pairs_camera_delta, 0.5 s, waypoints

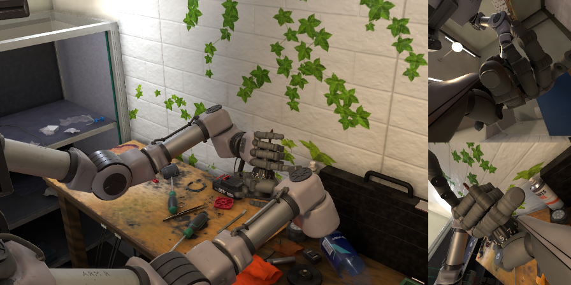R 56 96 1050, -93 -7 36, 37 -12 92, 0, tips 30 60 104, 26 108 122, 5 33 96, -11 54 122, -40 102 103. L 169 44 1010, 91 16 -38, 39 -1 92, 0, tips 28 -67 93, 25 -92 126, 5 -29 83, -10 -24 79, -40 -102 103. Base. Camera 1462, -3 -90 -43

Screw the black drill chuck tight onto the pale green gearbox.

R: position x=+0 y=+1 z=+0 rotation rx=+0.3 ry=-0.4 rz=-1.2 thumb thumb_x=-2 thumb_y=+6 thumb_z=-5 index index_x=+0 index_y=+0 index_z=+0 middle middle_x=+0 middle_y=-5 middle_z=-8 ring ring_x=+0 ring_y=+0 ring_z=+0 little little_x=+0 little_y=-1 little_z=+1 | L: position x=-3 y=-1 z=-1 rotation rx=-0.8 ry=-0.7 rz=-0.7 thumb thumb_x=+2 thumb_y=-20 thumb_z=-25 index index_x=+0 index_y=+0 index_z=+0 middle middle_x=+0 middle_y=+3 middle_z=-9 ring ring_x=+0 ring_y=+3 ring_z=-9 little little_x=+0 little_y=+0 little_z=+0
